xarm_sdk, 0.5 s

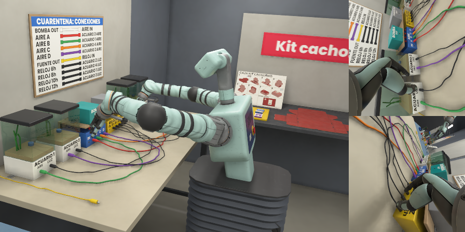R 678 -304 898, 37 1 -93, -1 100 0, 16, tips 13 19 105, 13 59 105, 6 36 62. L 581 286 1005, 34 29 -89, -66 76 -1, 17, tips 13 -19 105, 12 -60 105, 5 -37 62. Base. Camera -127 1368 1501, 30 -91 -30, -94 -33 7
right.set_servo_cartesian([678.2, -304.3, 897.7, 179.7, 21.9, -179.6])
right.set_gripper_position(171)
right.move_thumb(12.6, 18.9, 104.6)
right.move_index(12.7, 59.4, 105.2)
right.move_middle(5.7, 36.1, 62.0)
left.set_servo_cartesian([580.9, 286.0, 1005.4, -179.5, 26.7, -138.8])
left.set_gripper_position(177)
left.move_thumb(12.6, -18.9, 104.7)
left.move_index(12.5, -60.0, 105.3)
left.move_middle(5.1, -36.5, 62.2)
base.move(0.0, 0.0, 0.0)

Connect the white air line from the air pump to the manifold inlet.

right.set_servo_cartesian([676.9, -314.5, 891.1, 179.7, 19.9, -179.6])
right.set_gripper_position(174)
right.move_thumb(12.9, 18.6, 104.1)
right.move_index(12.6, 59.2, 105.2)
right.move_middle(5.7, 36.2, 62.1)
left.set_servo_cartesian([566.0, 300.9, 999.1, -179.6, 25.0, -134.8])
left.set_gripper_position(176)
left.move_thumb(12.6, -19.0, 104.7)
left.move_index(12.1, -59.7, 105.3)
left.move_middle(4.8, -36.6, 61.9)
base.move(0.2, 0.0, 0.0)
